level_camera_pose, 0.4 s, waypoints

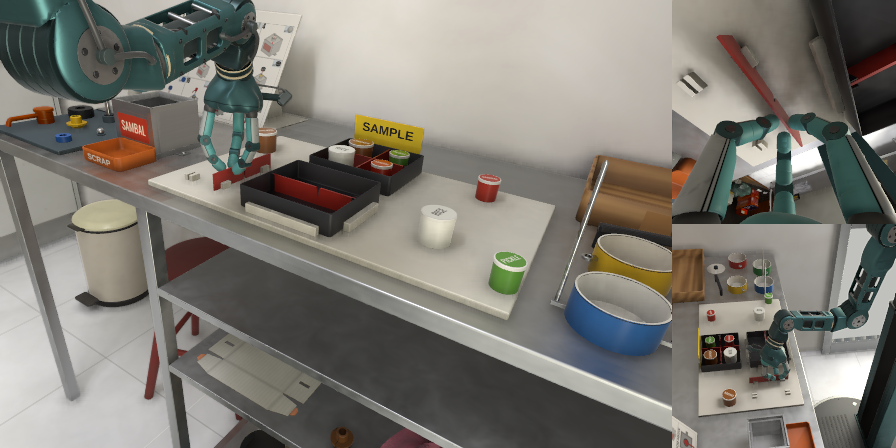R -168 275 744, -7 99 -12, -3 -12 -99, 14, tips 0 -16 152, 13 8 153, -13 8 153. Base. Camera 1173, 3 46 89, 100 -6 0
R458569436493599488497488401014t500500500i500500500m500500500 B500500500

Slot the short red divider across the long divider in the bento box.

R458571436493599489497488401000t500508500i494496500m508496500
